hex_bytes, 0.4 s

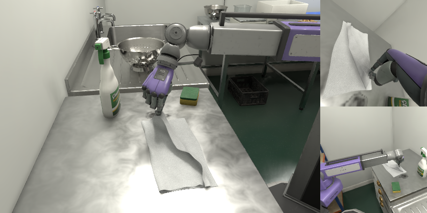R -8 403 630, -13 99 6, -37 1 -93, 0, tips 15 41 121, 17 56 121, 7 33 74, -8 29 67, -17 31 59. Camera 1379, -1 52 85, 100 1 0

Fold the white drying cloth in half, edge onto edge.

96461795B85B808AAEFFF80884F7DA80C7B27DA80080B7DF7FC7FB7E88057FF7E5
